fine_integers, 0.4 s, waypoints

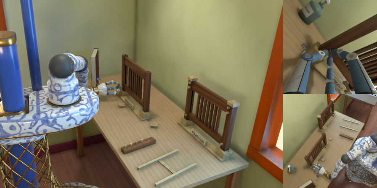R 455 513 774, 99 13 -1, 12 -86 50, 12, tips 0 -13 146, 12 7 146, -12 8 146. Base. Camera -12 -1296 1635, 30 85 -44, 95 -32 4
45489,51326,77372,19423,6614,19966,1168,0,-1269,14573,1212,718,14607,-1243,792,14606,0,0,0

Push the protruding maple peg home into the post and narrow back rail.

44067,51054,77382,19418,6609,19959,1676,0,-1623,14580,1326,776,14560,-1368,853,14592,-2,15,3
